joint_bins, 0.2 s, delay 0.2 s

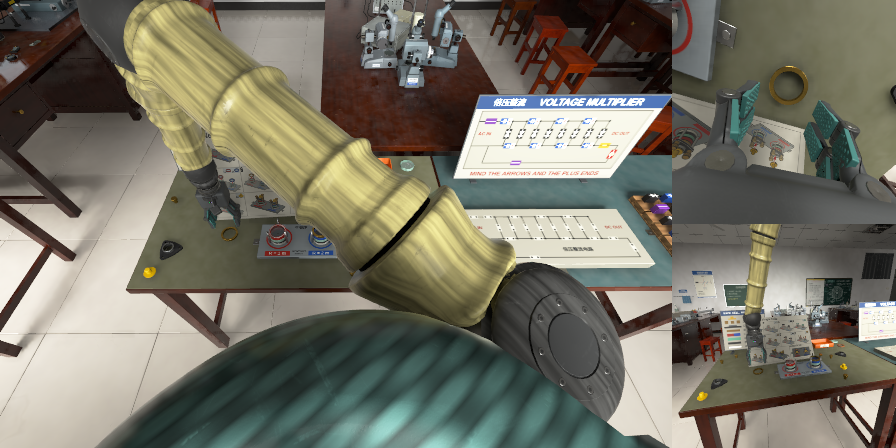R joints 111 -12 -4 85 17 -27 28, 802 -127 49, -1 -1 -100, 54 84 -1, 67. Torso joints 808. Base. Head -38 54. Camera 108 -46 833, 47 -36 -81, -62 -79 0

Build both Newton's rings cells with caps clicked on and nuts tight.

124 128 128 125 128 129 128 153 128 128 128 128 128 128
